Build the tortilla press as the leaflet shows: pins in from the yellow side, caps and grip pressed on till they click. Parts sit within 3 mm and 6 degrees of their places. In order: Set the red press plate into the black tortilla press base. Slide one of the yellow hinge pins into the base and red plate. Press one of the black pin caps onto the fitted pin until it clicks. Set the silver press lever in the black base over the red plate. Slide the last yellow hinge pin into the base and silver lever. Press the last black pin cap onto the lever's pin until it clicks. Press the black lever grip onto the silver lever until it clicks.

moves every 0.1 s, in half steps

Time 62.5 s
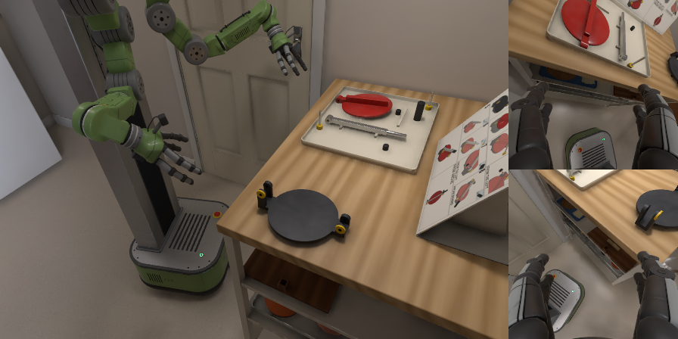C540 R439646434564571529536506407126t518426647i518574647m482574647r482426647e390616491 L526646566542571444461459418126t518574647i518426647m482426647r482574647e430623578

R498500499 L498498499
B501500497
B505499489
B511497478
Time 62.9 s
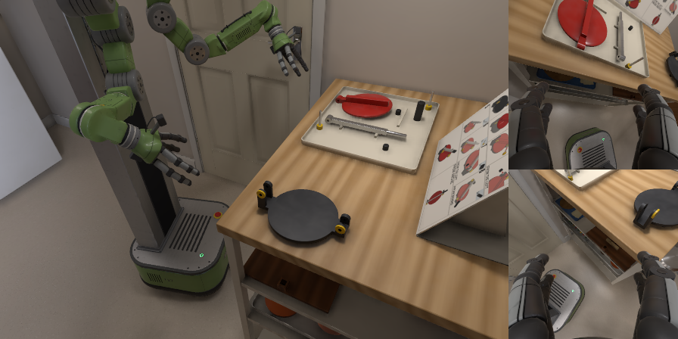C540 R438646433565571528534505406126t518426647i518574647m482574647r482426647e390616490 L528646563541571443459458419126t518574647i518426647m482426647r482574647e431623577

B516495467
B520493457
B524492448
B528491440
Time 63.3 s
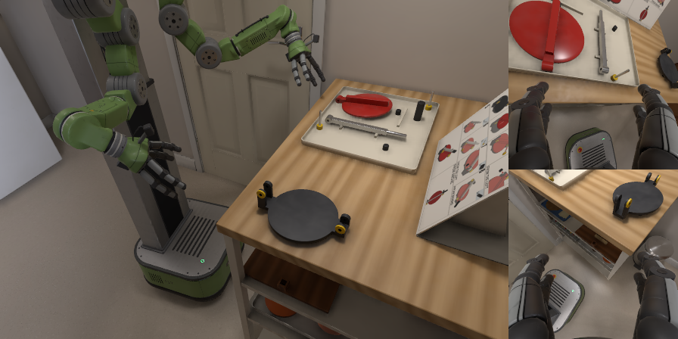C540 R432646420568571518520506402126t518426647i518574647m482574647r482426647e392616485 L540646536533571438448458425126t518574647i518426647m482426647r482574647e444623566

B530490434
B532489429
B534488426
B535488423
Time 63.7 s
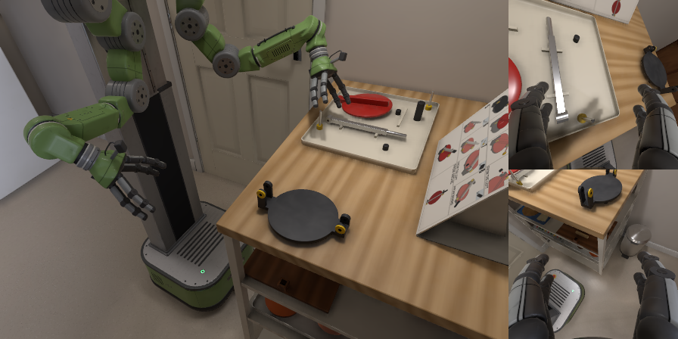C540 R420646403571571503498506400126t518426647i518574647m482574647r482426647e395616475 L551646493518571432433458439126t518574647i518426647m482426647r482574647e464623543

B535488422
B535488423
B534488427
B531489432
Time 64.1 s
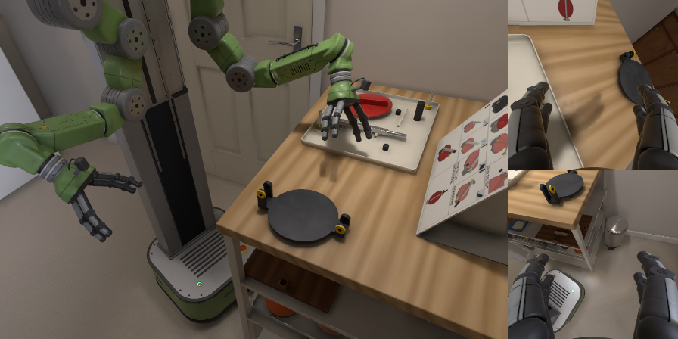C540 R403646388569571487475506403126t518426647i518574647m482574647r482426647e396616464 L551647445502571430421458456126t518574647i518426647m482426647r482574647e478623515

B528490438
R496498505 B525492445
B522493453
B517495462
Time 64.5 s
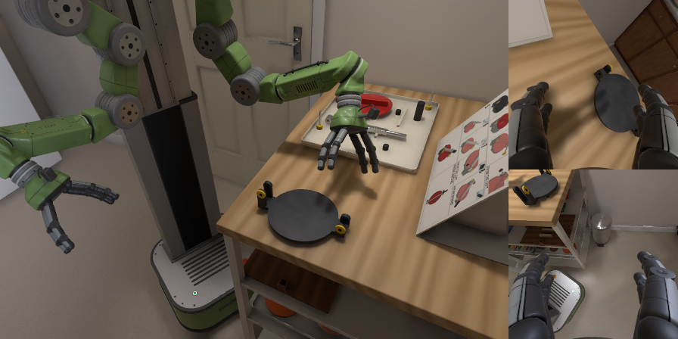C540 R390646381566571476460506408126t518426647i518574647m482574647r482426647e395616457 L545646413491571431414459469126t518574647i518426647m482426647r482574647e484623492

B512496473
B508498483
hold
hold
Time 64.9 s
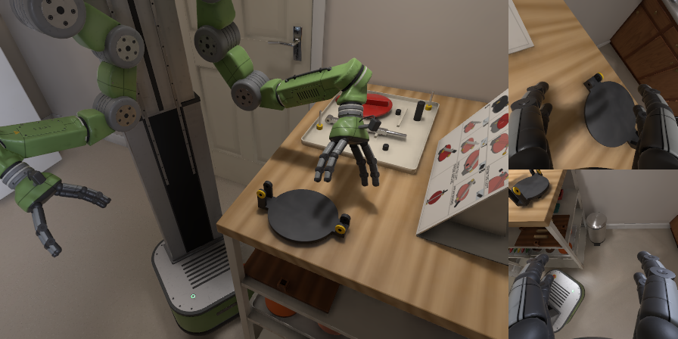C540 R386646379565571473456506410126t518426647i518574647m482574647r482426647e394616454 L542646405488571431413459473126t518574647i518426647m482426647r482574647e485623484

L501498507500500500500t500499500i500501500m500501500r500499500 B500500500
Rt500506500i500494500m500494500r500506500 L511498520507496499500t500494500i500506500m500506500r500494500
Rt500512500i500489500m500489500r500511500 L525500534518492499500t500488500i500512500m500512500r500488500
Rt500511500i500489500m500489500r500511500 L541502558528490496500t500489500i500511500m500511500r500488500
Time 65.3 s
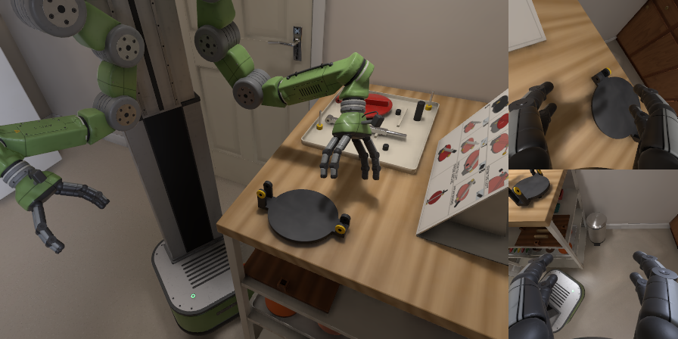C540 R386646380565571473456506410114t518435647i518565647m482565647r482435647e394616454 L546647411491577437414462466114t518565647i518435647m482435647r482565647e487622484

Rt500509499i500490499m500490499r500510499 L554502579535486495500t500491500i500511500m500511500r500489500
Rt500506500i500489500m500489500r500511500 L559502592536484496500t500494500i500511500m500511500r500489500
Rt500505500i500489500m500489500r500511500 L561502599535484495500t500495500i500511500m500511500r500489500
Rt500505500i500488500m500488500r500512500 L559502602533484494500t500495500i500511500m500511500r500489500
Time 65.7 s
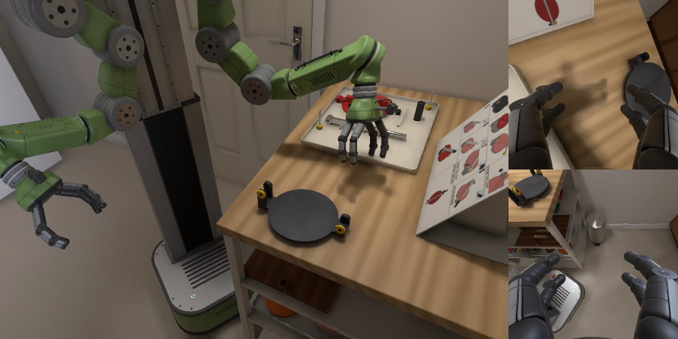C540 R386646380565571473456506410093t518444647i518552647m482552647r482448647e394616454 L560648431500591458418476448092t518556647i518448647m482448647r482551647e492619484

Rt500507500i500489500m500489500r500511500 L556502601529482493500t500493500i500511500m500511500r500489500
Rt500508500i500489500m500489500r500511500 L550504603526484494500t500492500i500511500m500511500r500489500
Rt500508500i500488500m500488500r500512500 L544502607525484493500t500492500i500511500m500511500r500488500e514500512
Rt500509500i500488500m500488500r500512500e500502500 L537504610520484493500t500491500i500512500m500512500r500488500e510506517
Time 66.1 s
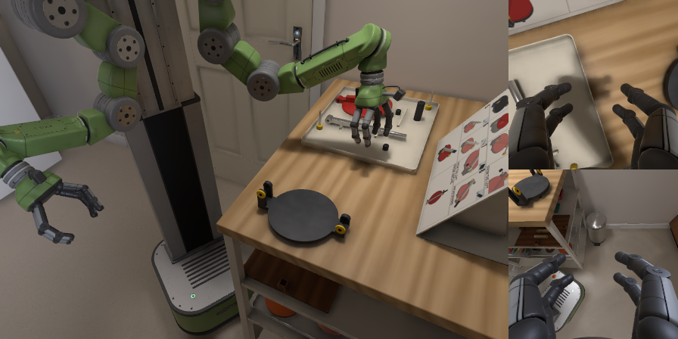C540 R386646380565571473456506410069t518453647i518538647m482538647r482462647e394616454 L571649455509597476425491435069t518547647i518461647m482461647r482538647e496617486

Rt500509500i500488500m500488500r500512500e500498500 L531504613518486494500t500491500i500512500m500512500r500488500e507506520
Rt500509500i500488500m500488500r500512500 L524504616517486496500t500491500i500511500m500511500r500489500
Rt500511500i500488500m500488500r500512500 L517504615514486497500t500489500i500506500m500506500r500494500
Rt500512500i500487500m500487500r500513500 L508504616511488500500t500488500i500504500m500504500r500496500
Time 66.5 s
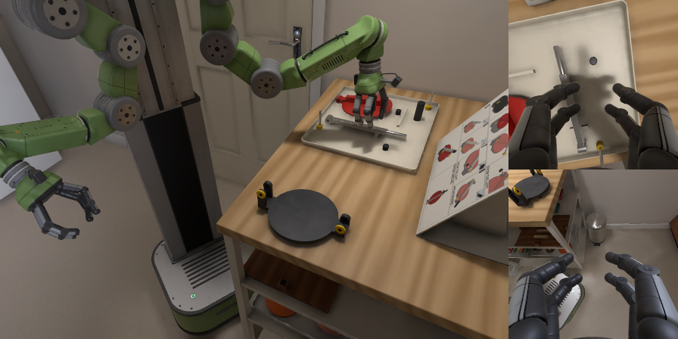C540 R386646380565571473456506410042t518466647i518524647m482524647r482476647e394616454 L576650480512598487432499427045t518534647i518473647m482473647r482527647e497618491

Rt500512500i500489500m500489500r500511500 L503502618510488502500t500496499i500507498m500507498r500493498
Rt500512500i500494500m500494500r500506500 L510504617509486504500t500484495i500525491m500525491r500475491
Rt500513500i500497500m500497500r500503500 L522504615510486508500t500496500i500499500m500499500r500501500
Rt500505498i500492497m500492497r500508497 L531504613510488513500t500489498i500509497m500509497r500491497
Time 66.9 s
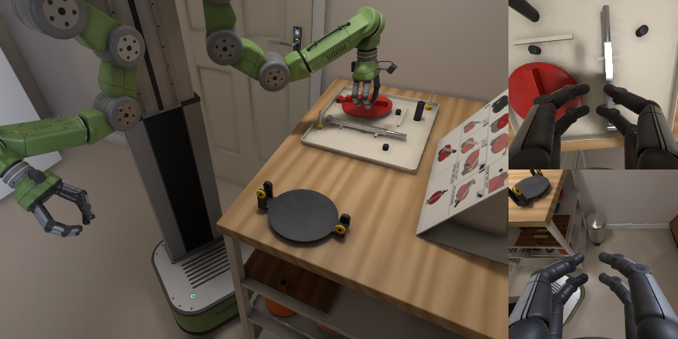C540 R386646380565571473456506410018t518482647i518516647m482516647r482484647e394616454 L580651506508600494439500421023t518523645i518484644m482484644r482516644e502616497

Rt500515494i500476489m500476489r500524489 L537504609509488515500t500504502i500487504m500487504r500513504
Rt500501500i500499500m500499500r500501500 L539504605511488515500
Rt500508498i500492497m500492497r500508497 L536502595511488515500
Rt500497503i500512505m500509503r500491503 L529500572510490513500i500496501m500496501
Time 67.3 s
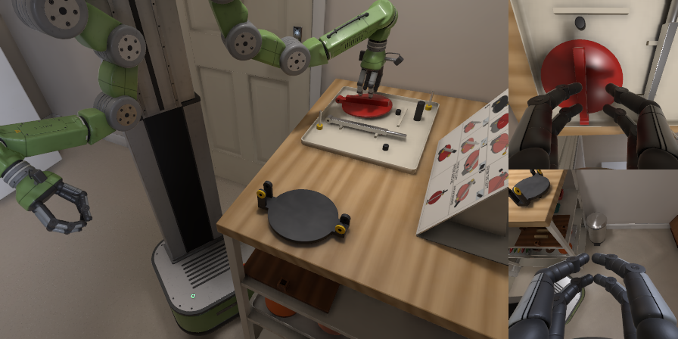C540 R386646380565571473456506410000t518489644i518505643m482507644r482493644e394616454 L588652528495600501447499415034t518525646i518475647m482475647r482524647e517608506

L517500548507494509500
L506498522
L500496504
hold
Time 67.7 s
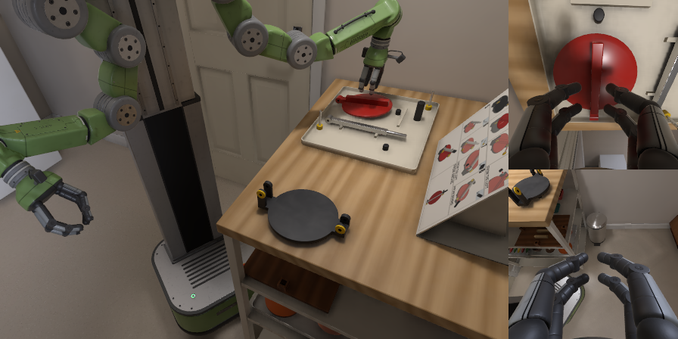C540 R386646380565571473456506410013t518486647i518514647m482515646r482485646e394616454 L590652533492600503448499414035t518526646i518475647m482475647r482525647e522604509

Ri500501500 L498498499
hold
hold
L496516498502500501500
L493530495
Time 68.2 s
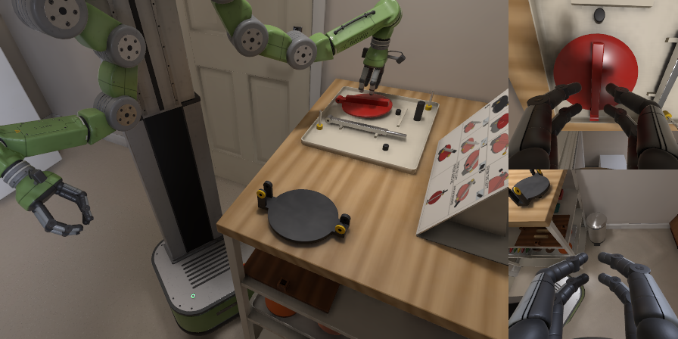C540 R386646380565571473456506410013t518485647i518515647m482515646r482485646e394616454 L590654533492600504448499414035t518526646i518475647m482475647r482525647e522605509

L493536495502500501500
L494534498t500498500i500502500m500502500r500498500
L494532500t500497500i500506499m500506499r500495499
L496528500t500489497i500516495m500516495r500484495
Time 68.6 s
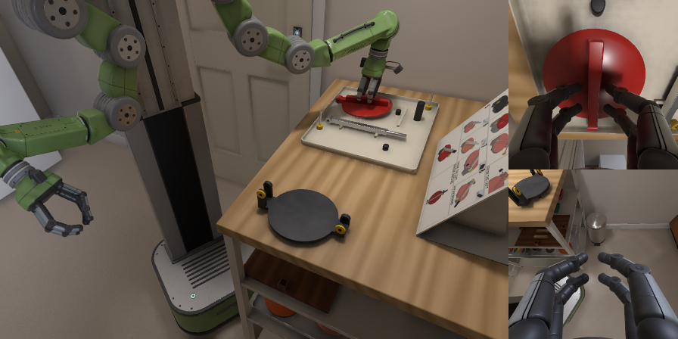C540 R386646380565571473456506410013t518485647i518515647m482515646r482485646e394616454 L589662532491600505448499414032t518524646i518476647m482476647r482523646e520608508

L497514501t500498499i500504499m500504499r500497499
Lt500502501i500496501m500496501r500504501
Li500492503m500492503r500508503
Lt500500501i500500502m500500502r500501502
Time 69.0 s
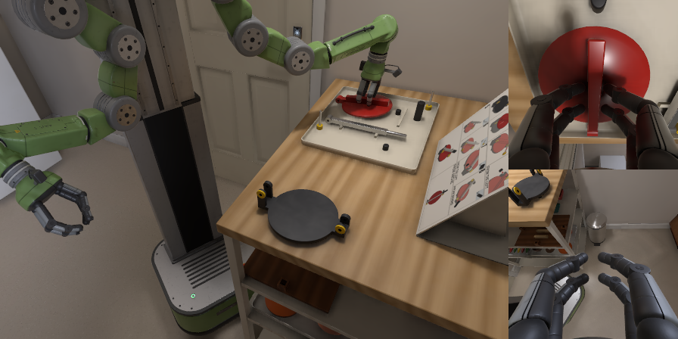C540 R386646380565571473456506410013t518485647i518515647m482515646r482485646e394616454 L589664532492600505448500414027t518522646i518479646m482479646r482522646e520609508

Lt500493500i500508500m500509500r500492500
Li500505500m500506500r500493500
Lt500487496i500517493m500517493r500482493
Lt500478489i500531483m500531483r500468483
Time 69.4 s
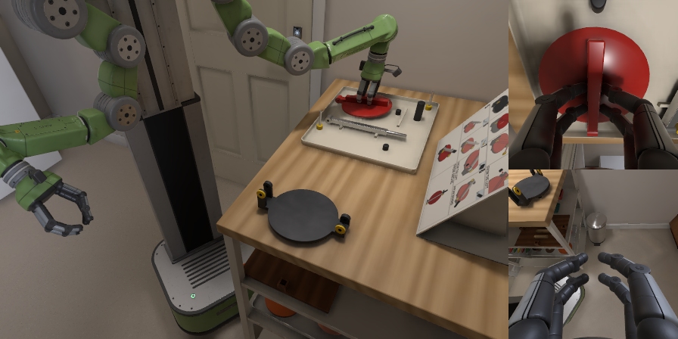C540 R386646380565571473456506410013t518485647i518515647m482515646r482485646e394616454 L588664532492600505448500414015t518516646i518485646m482485646r482516646e520609508

Lt500471483i500539474m500540473r500460473
Lt500473485i500538476m500538475r500461476
Lr500462476
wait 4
L496494498
hold
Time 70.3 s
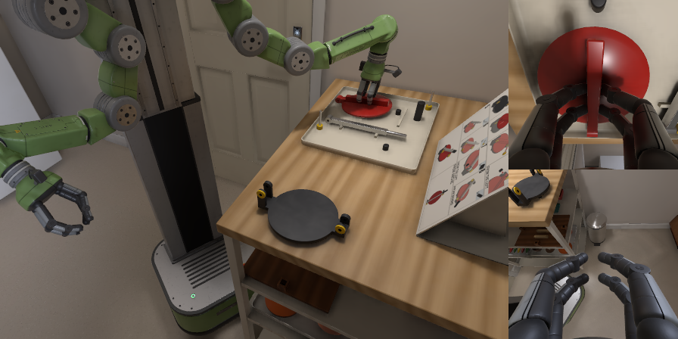C540 R386646380565571473456506410013t518485647i518515647m482515646r482485646e394616454 L588664532492600505448500414011t518514645i518487645m482487645r482514645e520609508

hold
L497476501
L497456501
L498432499
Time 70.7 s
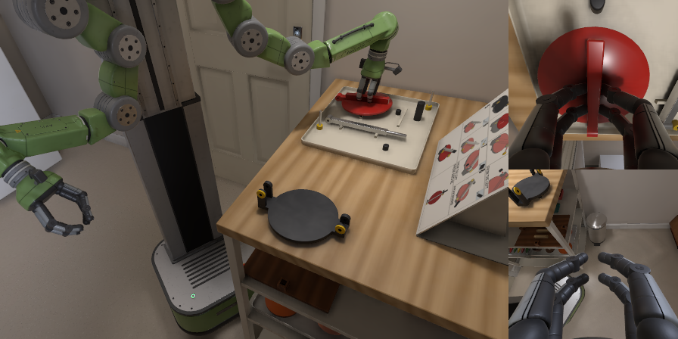C540 R386646380565571473456506410013t518485647i518515647m482515646r482485646e394616454 L588660532492600505448500414011t518514645i518487645m482487645r482514645e520608508

L498414499
L498418499
L497438501
L497466501
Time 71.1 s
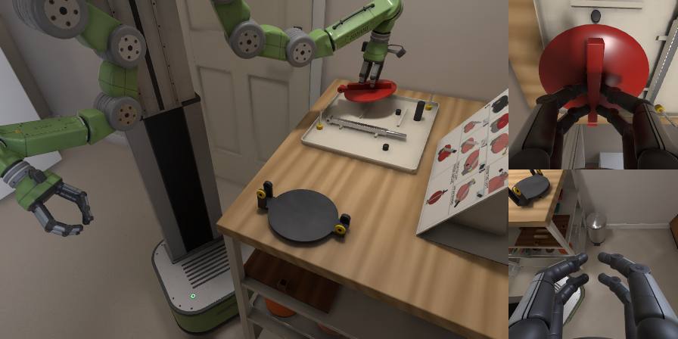C540 R386646380565571473456506410013t518485647i518515647m482515646r482485646e394616454 L588646532492600505448500415011t518514645i518487645m482489644r482511645e521602508

L497484501
hold
hold
hold
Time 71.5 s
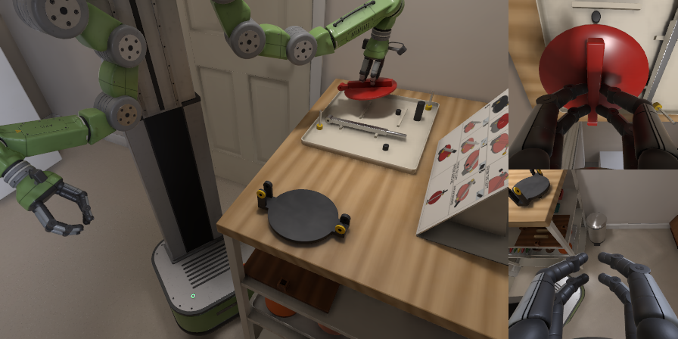C540 R386646380565571473456506410013t518485647i518515647m482515646r482485646e394616454 L588645532492600505448500414011t518514645i518487645m482489644r482511645e521601508

hold
hold
L496494500500498500500
hold
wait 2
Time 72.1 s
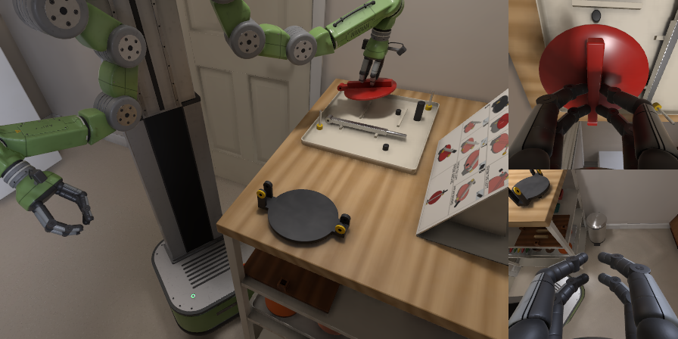C540 R386646380565571473456506410013t518485647i518515647m482515646r482485646e394616454 L588645532491600505449500414011t518514645i518487645m482489644r482511645e521601508

L499514497504502506500
L502536496510502513500
L502546496511500515500
L503546499510500513500
